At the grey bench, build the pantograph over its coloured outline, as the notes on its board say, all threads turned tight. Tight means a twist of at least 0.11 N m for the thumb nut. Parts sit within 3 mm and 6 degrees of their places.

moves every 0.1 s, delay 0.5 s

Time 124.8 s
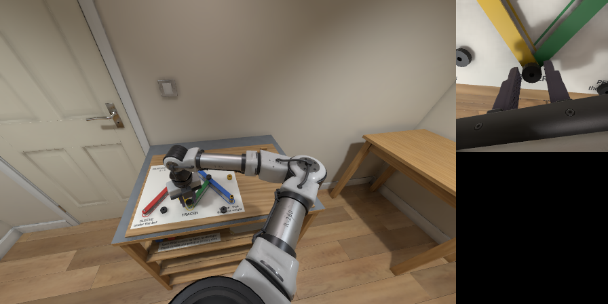C538 R461634338500600501582500557033e550576319

R500500500500440500500
R500500500500440500500
R500500500500439499500
R500500500500439499500e499504501
R500500500500440500500
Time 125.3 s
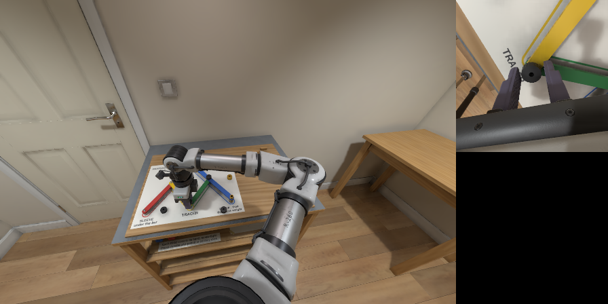C538 R461634337500600501486499599033e550578319

R500500500499440500500
R500500500500441500483
R500500500500459500500
R500500500500483500500
hold
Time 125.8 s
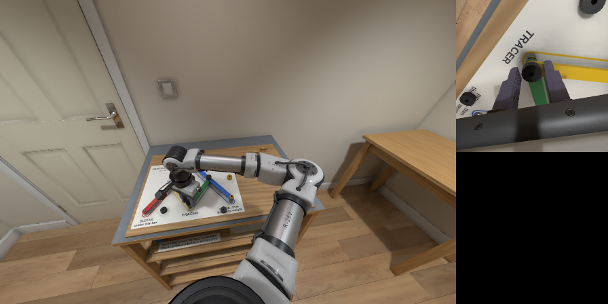C538 R461634338500600501405500532033e550579319

hold
hold
R500500500500501500500
R500501500500519500500
R500501500500541500500e500500500
